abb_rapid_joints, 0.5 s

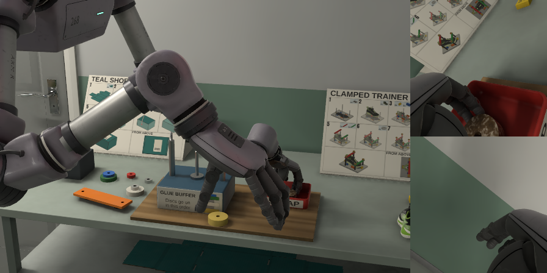R joints 8 35 122 30 -88 18, 487 -386 390, 0 0 -100, 100 0 0, 96, tips 15 -12 123, 26 105 124, 5 106 125, -16 106 122, -40 102 103. L joints 13 11 46 -30 -40 75, 476 459 33, 0 0 -100, -57 -82 0, 59, tips 14 -10 124, 24 -83 125, 5 -84 126, -12 -42 59, -28 -40 53. Torso joints 736. Base. Camera 621 -1122 763, -23 92 -33, 97 24 0
T_ROB_R: MoveAbsJ [7.5,35.3,122.2,30.2,-87.8,18.0], vmax, fine, tool0;
T_ROB_R: g_MoveTo 96.0;
T_ROB_R: Set_thumb [15.0,-12.1,123.1];
T_ROB_R: Set_index [25.9,105.4,124.4];
T_ROB_R: Set_middle [5.0,106.3,125.3];
T_ROB_R: Set_ring [-16.1,106.2,121.7];
T_ROB_R: Set_little [-39.7,102.0,103.2];
T_ROB_L: MoveAbsJ [12.7,10.9,45.7,-29.9,-40.0,74.8], vmax, fine, tool0;
T_ROB_L: g_MoveTo 58.7;
T_ROB_L: Set_thumb [14.3,-9.6,124.4];
T_ROB_L: Set_index [23.8,-83.1,125.3];
T_ROB_L: Set_middle [5.0,-83.7,125.6];
T_ROB_L: Set_ring [-11.7,-42.2,58.6];
T_ROB_L: Set_little [-27.6,-39.5,52.6];
Set_torso [736.2];
Set_base [0.0,0.0,0.0];

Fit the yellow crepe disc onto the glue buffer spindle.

T_ROB_R: MoveAbsJ [7.5,35.3,122.3,30.2,-87.8,18.0], vmax, fine, tool0;
T_ROB_L: MoveAbsJ [8.2,11.9,59.5,-23.4,-46.7,65.8], vmax, fine, tool0;
T_ROB_L: g_MoveTo 60.1;
T_ROB_L: Set_thumb [15.3,-9.4,124.4];
T_ROB_L: Set_index [23.4,-84.0,125.3];
T_ROB_L: Set_middle [5.0,-85.0,125.6];
T_ROB_L: Set_ring [-11.4,-40.4,66.0];
T_ROB_L: Set_little [-27.4,-38.0,59.3];
